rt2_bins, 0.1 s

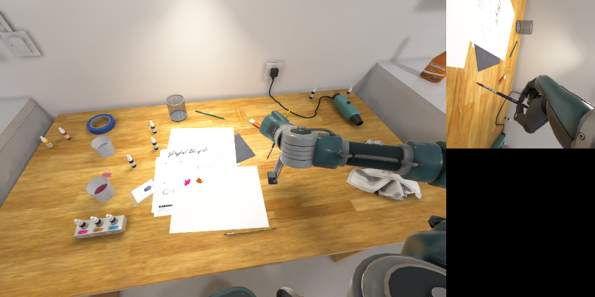R 499 -331 167, 40 -69 -60, 86 51 -1, 0, tips 18 36 106, 19 53 108, 6 44 67, -10 42 60, -21 40 54. Base. Head -17 50. Camera 126 -27 614, 61 -19 -77, -29 -96 0

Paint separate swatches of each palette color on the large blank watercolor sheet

0 124 109 127 127 128 122 255 128 128 128 128 128 128 128 128 128 128 128 128 128 128 128 128 128 128 128 128
